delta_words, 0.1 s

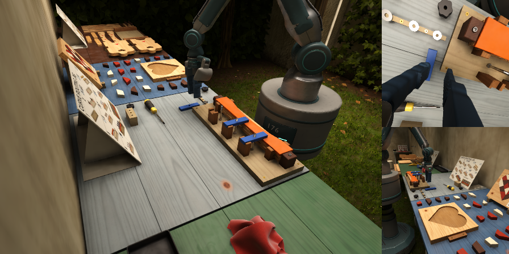R 40 508 982, 7 99 -10, 48 -12 -87, 34. Base. Camera 597, 2 58 82, 100 -3 0

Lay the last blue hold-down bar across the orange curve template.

R left 18 down 27 away 14 tipaway 1 tipleft 1 B500500500
